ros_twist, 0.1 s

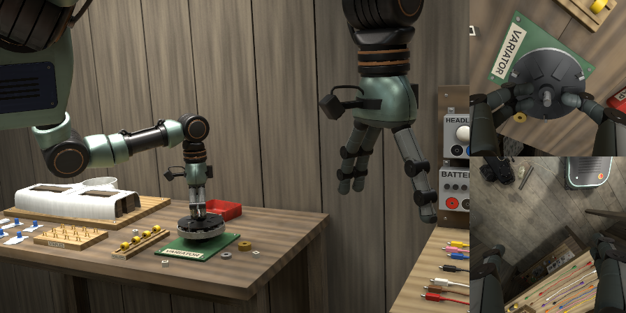R 447 -431 1121, 0 0 -100, 0 100 0, 126, tips 0 -75 146, 12 74 147, -12 74 147. L 464 363 874, 0 0 -100, 37 93 0, 36, tips 0 27 129, 12 -26 131, -12 -26 131. Base. Camera 28 -981 1323, 37 91 -21, 92 -39 -7

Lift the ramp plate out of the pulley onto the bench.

right_twist: {linear: {x: 0.000, y: 0.000, z: 0.000}, angular: {x: 0.00, y: 0.00, z: 0.00}}
right_gripper: {position: 0.126}
right_thumb: {thumb_x: 0.000, thumb_y: 0.000, thumb_z: 0.000}
right_index: {index_x: 0.000, index_y: 0.000, index_z: 0.000}
right_middle: {middle_x: 0.000, middle_y: 0.000, middle_z: 0.000}
left_twist: {linear: {x: 0.001, y: 0.000, z: -0.014}, angular: {x: 0.00, y: 0.00, z: 0.00}}
left_gripper: {position: 0.036}
left_thumb: {thumb_x: 0.000, thumb_y: 0.000, thumb_z: 0.000}
left_index: {index_x: 0.000, index_y: 0.000, index_z: 0.000}
left_middle: {middle_x: 0.000, middle_y: 0.000, middle_z: 0.000}
cmd_vel: {linear: {x: 0.000, y: 0.000}, angular: {z: 0.00}}
